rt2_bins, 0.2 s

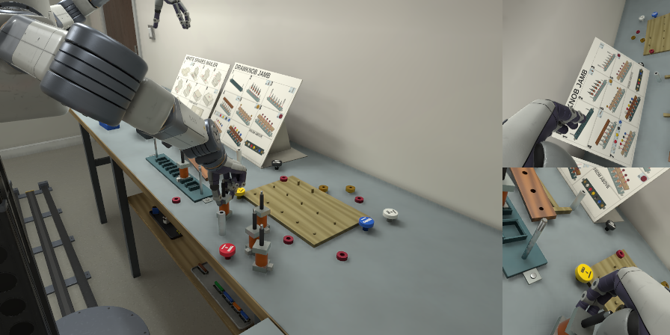R 438 -281 58, 0 0 -100, 81 59 0, 25, tips 15 27 124, 24 67 125, 7 67 125, -9 40 64, -21 40 57. L 511 377 432, 0 0 -100, -77 64 0, 96, tips 15 12 123, 21 -106 124, 4 -106 125, -13 -107 122, -28 -104 102. Base. Camera 148 -1027 509, 40 81 -42, 90 -44 -1

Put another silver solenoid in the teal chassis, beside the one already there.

0 127 128 131 128 128 128 227 128 128 128 128 127 128 127 127 128 127 128 126 129 128 127 128 128 128 128 128 128 0 128 128 128 128 128 128 128 128 128 128 128 128 128 128 128 128 128 128
